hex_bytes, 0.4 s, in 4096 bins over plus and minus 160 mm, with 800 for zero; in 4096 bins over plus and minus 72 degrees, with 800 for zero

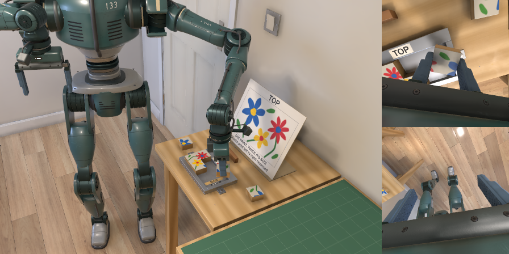R -397 519 908, 0 100 0, -99 0 -16, 110. L 128 794 896, 14 99 -1, -8 0 -100, 43. Base. Camera 1666, 2 58 82, 100 -3 0

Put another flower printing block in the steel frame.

80080080080080080000069355280785480352BBA9800800800
